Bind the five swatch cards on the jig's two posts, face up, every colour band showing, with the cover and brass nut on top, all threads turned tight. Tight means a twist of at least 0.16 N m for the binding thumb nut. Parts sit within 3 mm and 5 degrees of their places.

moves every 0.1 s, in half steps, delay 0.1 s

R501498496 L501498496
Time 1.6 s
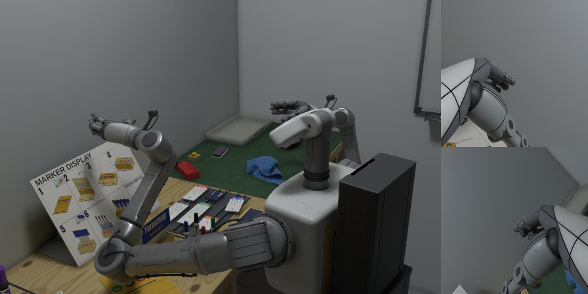C523 R551652696402506480480495598104t509490633i525612635m507613635r489613631e622731652 L412629625476502597596513524103t509510633i525388635m506387635r489387631e427698530

R501492496 L501494496
R501480496e498482501 L501480496e500484500
R499464498e496466499 L501464498e500468500
R499450496e498454501 L501450496e501456502
R501444496e500448506 L501446496e501452504
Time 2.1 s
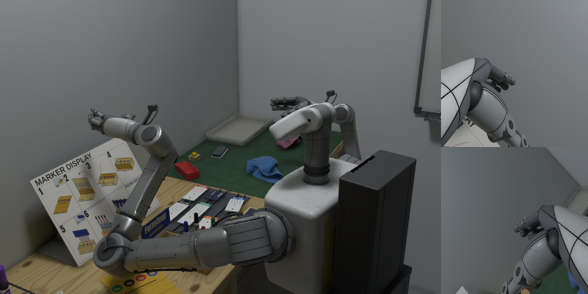C523 R551647696402506480480496598104t509490633i525612635m507613635r489613631e622727652 L412624625476502597596514524103t509510633i525388635m506387635r489387631e427694530

R501448496e500452506 L499448496e499452502
R501456498e498458501 L499456498e500460500
R499458498e496460499 L499460496e502462501
R499454496e498458499 L501456496e500458500
R501458496e499462498 L501460496e501460498
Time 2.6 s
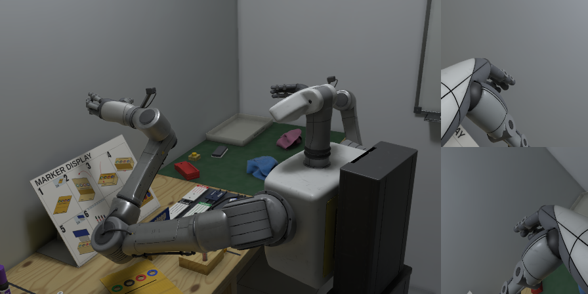C523 R551634696402506480480496598104t509490633i525612635m507613635r489613631e622714653 L412611625476502597596514524103t509510633i525388635m507387635r489387631e426682531

R501472496e496472493 L501472496e501472496
hold
hold
R501498498
hold
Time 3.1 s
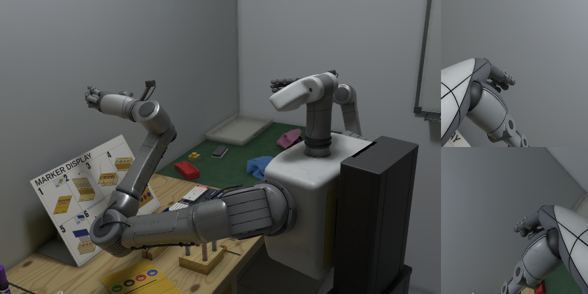C523 R551630696402506480480496598104t509490633i525612635m507613635r489613631e622709651 L412607625476502597596514524103t509510633i525388635m506387635r489387631e427676530

hold
B499499501
B496493504
B491482508
B486470514
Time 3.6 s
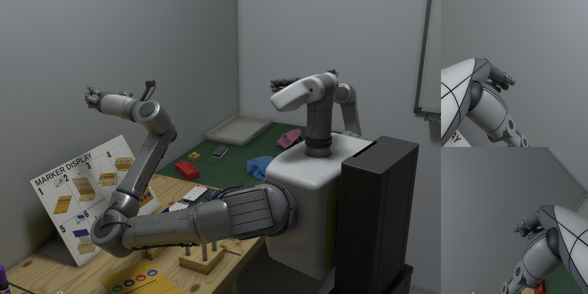C523 R551630696402506479479495598104t509490633i525612635m507613635r489613631e623709652 L413607624475502597596513524103t509510633i525388635m507387635r489387631e428675530

B481460519
B476453523
B473447525
B472443527
B472441528
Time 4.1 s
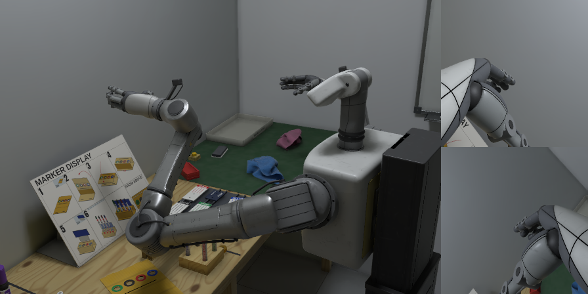C523 R565630706405506471470495595104t509490633i525612635m507613635r489613631e640709669 L433606622467502594593514533103t509510633i525388635m507387635r489387631e457675529

B473443528
B475447526
B477453522
B480461518
B485470515
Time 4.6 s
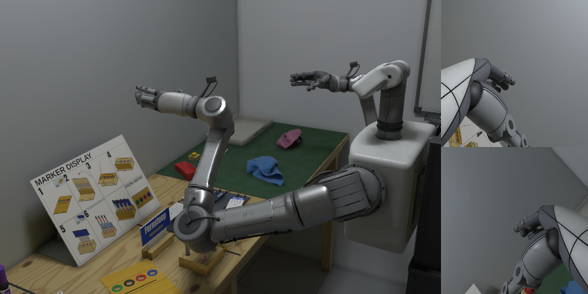C523 R575630717407506463462496593104t509490633i525612635m507613635r489613631e652709685 L452607622459502591590514541103t509510633i525388635m506387635r489387631e481676531

B491481510
B496492504
hold
hold
hold
